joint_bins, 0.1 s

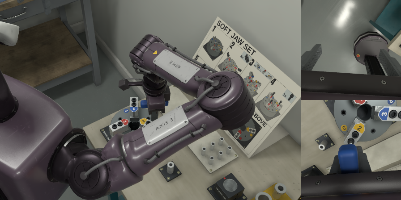R joints 128 39 -124 120 -68 20 38, 417 -164 1049, 0 0 -100, 78 62 0, 19. L joints -25 145 26 90 -78 48 121, 495 346 1214, 0 0 -100, 0 -100 0, 110. Torso joints 778. Base. Camera -191 -500 1973, 55 31 -78, 51 -86 1

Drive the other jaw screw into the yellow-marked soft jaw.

132 126 123 128 132 130 84 0 128 128 128 128 128 128 128 255 128 128 128 128
